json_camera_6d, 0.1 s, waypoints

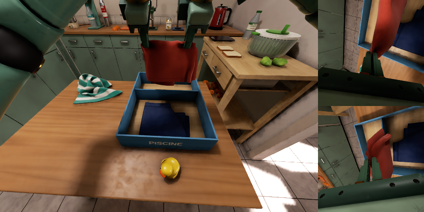R 93 -206 346, 2 30 95, -3 95 -30, 7. L -45 -213 355, 3 31 95, -5 95 -31, 3. Base. Head 3 46. Camera 398, 0 -70 -72
{"right": {"position": [0.093, -0.206, 0.346], "rotation": [1.000, 0.021, -0.023, -0.027, 0.952, -0.304], "gripper": 0.007}, "left": {"position": [-0.045, -0.213, 0.355], "rotation": [0.998, 0.040, -0.044, -0.052, 0.951, -0.306], "gripper": 0.003}, "base": [0.000, 0.000, 0.000], "head": [0.052, 0.798]}

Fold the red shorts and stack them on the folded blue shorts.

{"right": {"position": [0.092, -0.222, 0.362], "rotation": [0.999, 0.030, -0.022, -0.035, 0.939, -0.342], "gripper": 0.004}, "left": {"position": [-0.046, -0.223, 0.363], "rotation": [0.998, 0.047, -0.044, -0.060, 0.939, -0.340], "gripper": 0.000}, "base": [0.001, 0.000, 0.000], "head": [0.067, 0.800]}
